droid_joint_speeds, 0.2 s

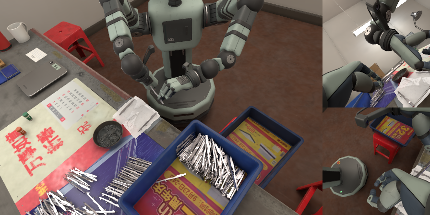R joints 145 8 14 82 -8 -86 -9, 427 -144 764, -82 -14 -55, 43 50 -76, 4, tips 14 28 91, 15 51 92, 6 37 62, -9 34 55. L joints 129 11 32 89 -37 6 -42, 580 -100 801, 27 -70 -66, -40 54 -74, 0, tips 12 -34 105, 14 -45 106, 5 -38 52, -9 -36 47. Torso joints 371. Camera 1034 -54 1348, -60 -7 -80, 4 99 -12

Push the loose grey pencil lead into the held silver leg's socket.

[-0.03, -0.01, 0.02, -0.05, 0.01, -0.02, 0.01, 0.95, 0.000, 0.000, 0.000, 0.000, 0.000, 0.000, 0.000, 0.000, 0.000, 0.000, 0.000, 0.000, 0.00, 0.00, 0.00, 0.00, 0.00, 0.00, 0.00, 1.00, 0.006, -0.032, -0.011, 0.005, 0.038, -0.016, 0.000, 0.000, 0.005, 0.000, 0.000, 0.000, 0.000]
